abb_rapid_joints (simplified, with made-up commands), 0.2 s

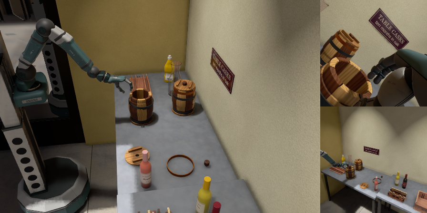R joints 23 28 118 -31 0, 633 -228 251, 43 -18 -89, 81 -35 46, 40, tips 15 19 124, 24 74 125, 6 74 125. Torso joints 733. Base. Camera 306 -1668 1169, 29 76 -58, 93 -36 1
MoveAbsJ [23.2,27.7,118.2,-30.6,0.3], v10, fine, tool0;
g_MoveTo 40.2;
Set_thumb [15.2,18.9,124.2];
Set_index [23.6,73.9,125.4];
Set_middle [6.1,74.4,124.9];
Set_torso [733.4];
Set_base [0.0,0.0,0.0];

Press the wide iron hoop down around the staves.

MoveAbsJ [26.5,29.8,118.6,-35.7,0.0], v200, fine, tool0;
g_MoveTo 39.7;
Set_thumb [15.2,19.8,124.3];
Set_index [23.5,73.5,125.4];
Set_middle [6.0,74.5,124.8];
